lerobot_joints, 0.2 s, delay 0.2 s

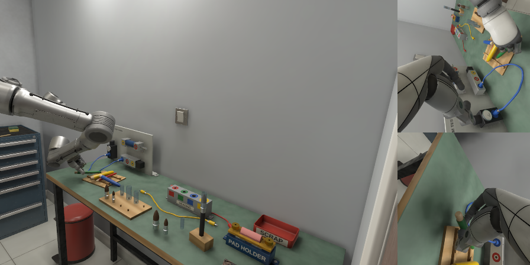R joints 64 41 -112 121 -4 -65 53, 508 -62 38, 48 -31 -82, 40 91 -11, 2, tips 18 38 122, 19 63 123, 7 49 68, -11 47 60. L joints 68 62 -85 133 23 -41 13, 582 80 244, 64 3 -77, -4 100 0, 13, tips 16 -29 122, 18 -71 123, 7 -47 80, -10 -44 71. Torso joints 809. Base. Camera -74 -1258 567, 78 58 -22, 61 -79 6
{"right_j1.pos": 63.6, "right_j2.pos": 41.2, "right_j3.pos": -111.7, "right_j4.pos": 121.2, "right_j5.pos": -3.5, "right_j6.pos": -64.9, "right_j7.pos": 52.5, "right_grip.pos": 2, "right_thumb_x.pos": 17.6, "right_thumb_y.pos": 37.8, "right_thumb_z.pos": 121.7, "right_index_x.pos": 18.7, "right_index_y.pos": 63.4, "right_index_z.pos": 123.4, "right_middle_x.pos": 7.0, "right_middle_y.pos": 48.7, "right_middle_z.pos": 67.6, "right_ring_x.pos": -10.9, "right_ring_y.pos": 47.0, "right_ring_z.pos": 60.1, "left_j1.pos": 67.7, "left_j2.pos": 62.5, "left_j3.pos": -85.5, "left_j4.pos": 132.6, "left_j5.pos": 22.6, "left_j6.pos": -41.2, "left_j7.pos": 13.0, "left_grip.pos": 13, "left_thumb_x.pos": 16.2, "left_thumb_y.pos": -29.5, "left_thumb_z.pos": 122.2, "left_index_x.pos": 18.1, "left_index_y.pos": -71.3, "left_index_z.pos": 123.3, "left_middle_x.pos": 7.0, "left_middle_y.pos": -46.7, "left_middle_z.pos": 80.0, "left_ring_x.pos": -10.4, "left_ring_y.pos": -43.7, "left_ring_z.pos": 71.4, "t1.pos": 809.4, "forward.pos": 0.0, "left.pos": 0.0, "turn_left.pos": 0.0}

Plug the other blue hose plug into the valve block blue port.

{"right_j1.pos": 67.9, "right_j2.pos": 45.3, "right_j3.pos": -116.9, "right_j4.pos": 120.9, "right_j5.pos": -6.8, "right_j6.pos": -50.4, "right_j7.pos": 43.7, "right_grip.pos": 0, "right_thumb_x.pos": 18.6, "right_thumb_y.pos": 51.7, "right_thumb_z.pos": 116.6, "right_index_x.pos": 20.7, "right_index_y.pos": 50.5, "right_index_z.pos": 117.3, "right_middle_x.pos": 7.1, "right_middle_y.pos": 48.3, "right_middle_z.pos": 67.9, "right_ring_x.pos": -10.9, "right_ring_y.pos": 46.4, "right_ring_z.pos": 60.5, "left_j1.pos": 67.7, "left_j2.pos": 62.5, "left_j3.pos": -85.5, "left_j4.pos": 132.6, "left_j5.pos": 22.6, "left_j6.pos": -41.2, "left_j7.pos": 13.0, "left_grip.pos": 13, "left_thumb_x.pos": 15.9, "left_thumb_y.pos": -29.7, "left_thumb_z.pos": 122.2, "left_index_x.pos": 17.9, "left_index_y.pos": -71.2, "left_index_z.pos": 123.1, "left_middle_x.pos": 7.0, "left_middle_y.pos": -47.2, "left_middle_z.pos": 79.7, "left_ring_x.pos": -10.4, "left_ring_y.pos": -43.9, "left_ring_z.pos": 70.7, "t1.pos": 809.2, "forward.pos": 0.0, "left.pos": 0.0, "turn_left.pos": 0.0}
